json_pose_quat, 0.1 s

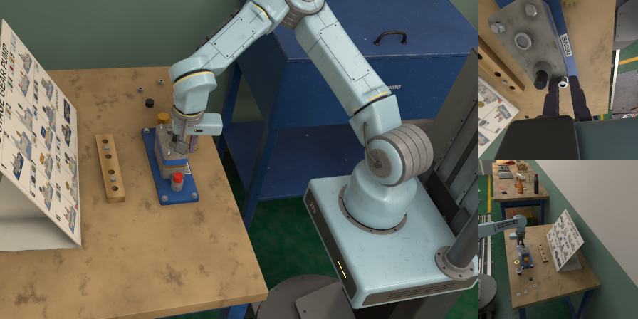R 494 -169 101, 0 0 -100, -99 13 0, 16. Camera 821 788 1071, -32 -65 -69, -94 28 17
{"arm": {"position": [0.494, -0.169, 0.101], "rotation": [0.002, -0.659, 0.753, 0.001], "gripper": 0.016}}

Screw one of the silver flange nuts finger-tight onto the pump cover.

{"arm": {"position": [0.494, -0.170, 0.112], "rotation": [0.002, -0.662, 0.750, 0.001], "gripper": 0.027}}
